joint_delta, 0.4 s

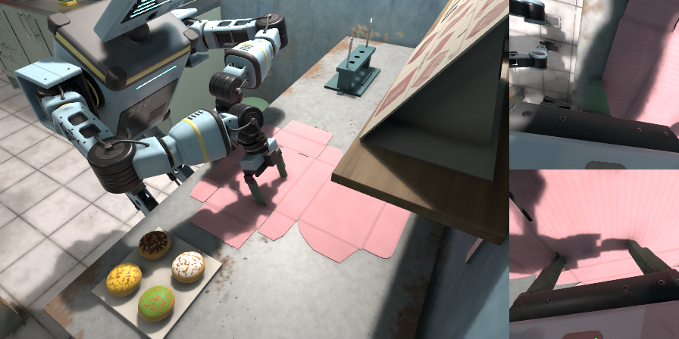R joints 120 21 -86 87 67 -84 68, 626 -78 17, 37 0 -93, 2 100 1, 110. L joints 133 16 -99 108 98 -82 -2, 426 15 13, -1 1 -100, 100 -3 -1, 0. Torso joints 320. Camera 940 -627 657, -41 61 -67, 85 53 -3

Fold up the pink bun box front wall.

R485494491483500510493501 L517506517496500492494501
